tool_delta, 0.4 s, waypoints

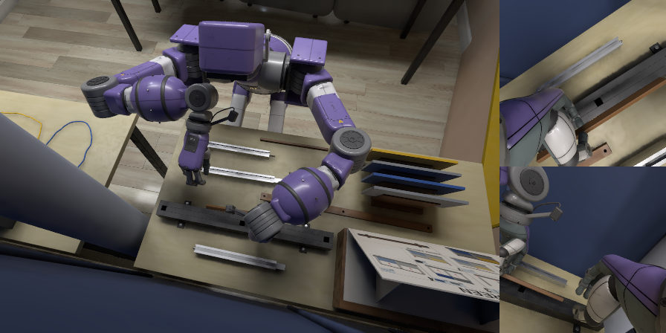R -160 722 305, 2 98 -19, -37 -17 -91, 17, tips 16 31 123, 23 62 124, 6 64 124, -10 40 65. L -3 820 220, 9 68 73, 12 -74 67, 2, tips 18 -34 106, 18 -58 108, 6 -45 65, -10 -38 59. Base. Camera 1657, -4 91 42, 100 4 0

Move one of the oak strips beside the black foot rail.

R591499565446501485505t500497501i500504501m500501501r500500501 L500500500500500500498t501497499i501503498m500500500r500500500 B500500500
